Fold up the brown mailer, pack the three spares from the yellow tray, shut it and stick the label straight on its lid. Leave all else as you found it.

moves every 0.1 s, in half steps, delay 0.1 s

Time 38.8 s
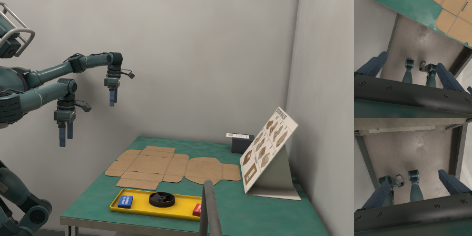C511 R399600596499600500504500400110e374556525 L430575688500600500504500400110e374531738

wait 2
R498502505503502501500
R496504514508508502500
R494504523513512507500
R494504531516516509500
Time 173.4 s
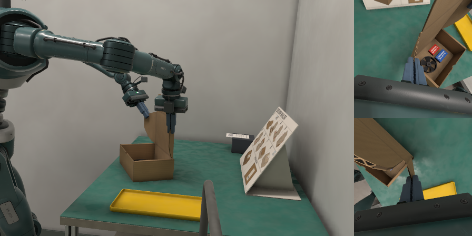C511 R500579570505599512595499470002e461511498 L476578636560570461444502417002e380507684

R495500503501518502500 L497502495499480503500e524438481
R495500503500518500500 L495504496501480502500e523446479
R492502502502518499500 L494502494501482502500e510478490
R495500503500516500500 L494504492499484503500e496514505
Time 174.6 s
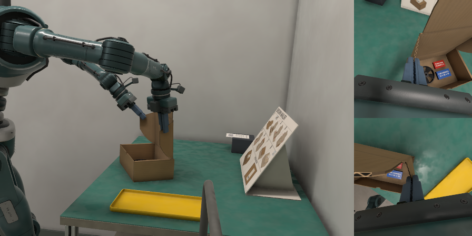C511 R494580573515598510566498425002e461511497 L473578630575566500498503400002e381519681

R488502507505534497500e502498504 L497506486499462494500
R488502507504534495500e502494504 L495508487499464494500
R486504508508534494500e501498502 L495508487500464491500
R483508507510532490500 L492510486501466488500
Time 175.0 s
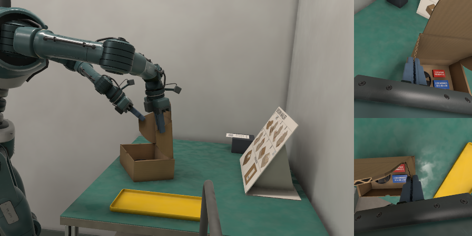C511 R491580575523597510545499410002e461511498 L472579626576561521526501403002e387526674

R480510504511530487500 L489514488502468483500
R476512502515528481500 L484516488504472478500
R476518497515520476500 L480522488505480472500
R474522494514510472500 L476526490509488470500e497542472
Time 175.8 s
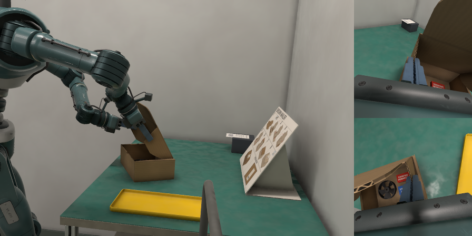C511 R481589573561576522528505404002e457521491 L463588621589521540542494410002e387544661

R485528490505494472500 L482528501516506475500
R488524491504494478510 L487524500514504479500
R493516495501496486509 L492516502509502486500
R496506497500498496500
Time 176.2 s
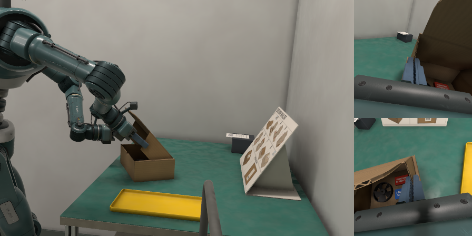C511 R478594571573563527533502406011e454528490 L460593621593502538538497407002e385550658

hold
R500500500501500502503
R486488494500500500500
R466468484
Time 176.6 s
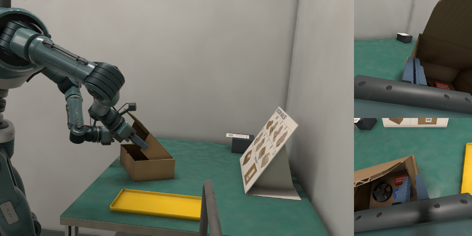C511 R477593571573563527533503406014e454528489 L460593621593502538538497407002e385550658

R477452469494490501500
R508442455486478503500e481434431
R525442457482474505500
R528448471480472506504
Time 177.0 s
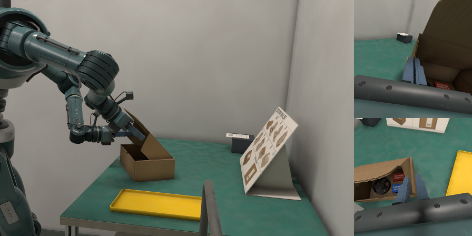C511 R477581562568567531545495411014e450516476 L460593621593502538538497407002e385550658

R526456489480472506500
R523460506480472506503
R521464518480472506500
R518466525480472506504
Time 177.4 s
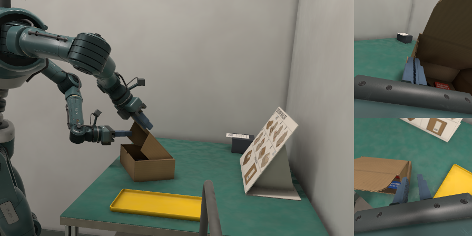C511 R482572563557575534564485425021e449508472 L460593621593502538538497407002e385550658

R513468529480470504500
R511472533480470504505
R506478536480470506500e523468538
R501484540480472506506
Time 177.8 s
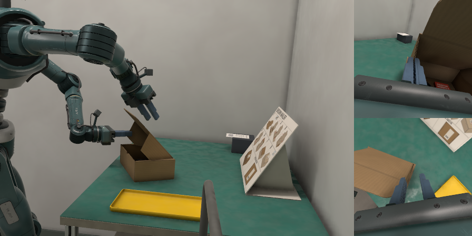C511 R484565570546582534580478444030e453502478 L460593621593502538538497407002e385550658

R496490543480472506500
R490496544480470506506
R486498546481470503500
R485502549481472503507
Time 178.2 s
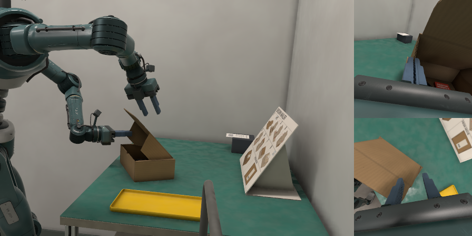C511 R482564580535588530591475467042e458497490 L460593621593502538538497407002e385550658

R484502550480472506500
R484502550480472506506
R484502550480472506500e515484569
R484502550480470506506e511484571
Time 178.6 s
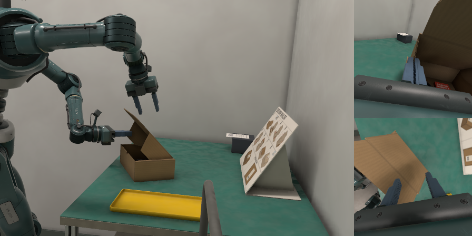C511 R478565591525594523597476492055e462494505 L460593621593502538538497407002e385550658

R484502550481470503500
R483502548480472504506
R484502547480472506500
R485502549482472505504
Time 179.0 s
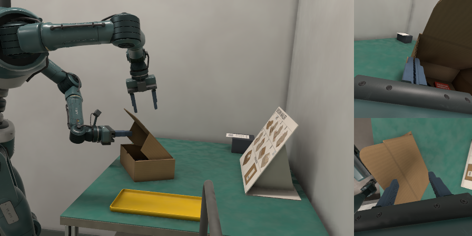C511 R474565602517598513596481518067e463493521 L460593621593502538538497407002e385550658

R479508541484474504500
R472516529486478503500
R470524512491486500500
R466530496
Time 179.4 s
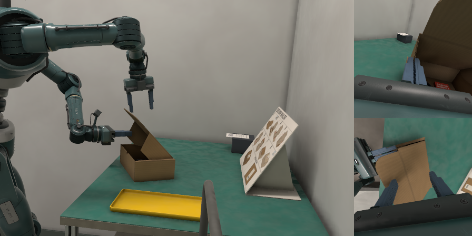C511 R468568608514599505592486535071e462495532 L460593621593502538538497407002e385550658

R467534488503500494500e501504497
R467540488505500488500e500502500
R475544491506500486500 L503498501
R483550493507500483500
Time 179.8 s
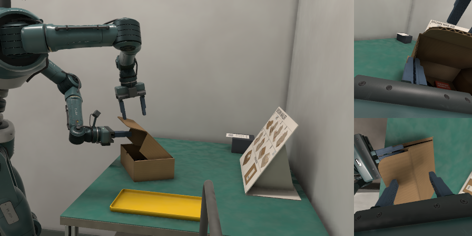C511 R463576606522597508591476535070e462496532 L460593620593501537537497407002e385550658

R491548496506500486500
R497540499505500488500
R500526500504500491500
hold
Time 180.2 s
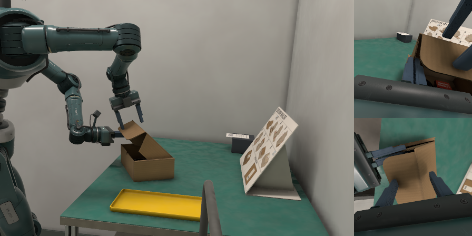C511 R462583606532594512588466534071e462499533 L460594620593503537537497407002e385550658

hold
R502504499
hold
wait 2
L501496502
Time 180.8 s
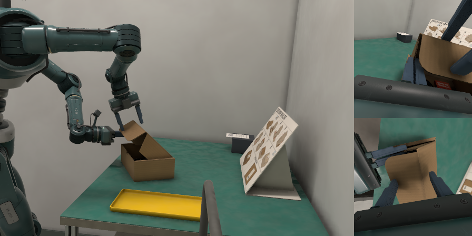C511 R462583606532594513588466534071e462499533 L460593621593503537537497407002e385550658

hold
hold
hold
L499498503502498499510
hold
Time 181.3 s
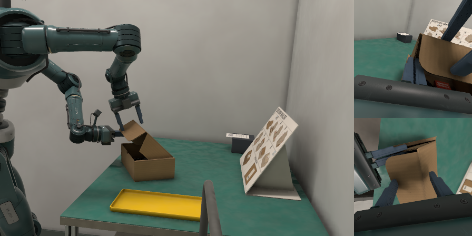C511 R462583606532594513588466534071e462500533 L460593621593502537537497407002e385550658

hold
hold
L491502496
L464502483
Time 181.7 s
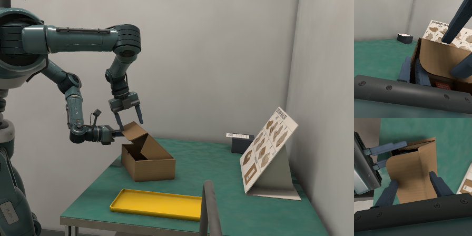C511 R462584606532594513588466534071e462500533 L460593621592502538538498408012e385550658

L445502486
L454502520502504504500
L479504545506510508503
L505506534510516515500
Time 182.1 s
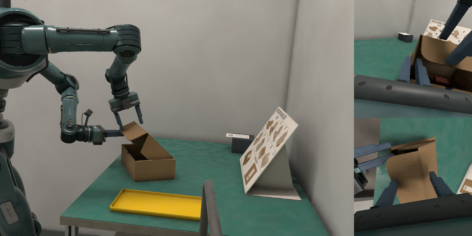C511 R462584606532594513588466534072e462500533 L451593622593503536536500407012e380549665

L521510514514520522494
L524512503515522524500
L525512500515524524493
L525512500516524525500
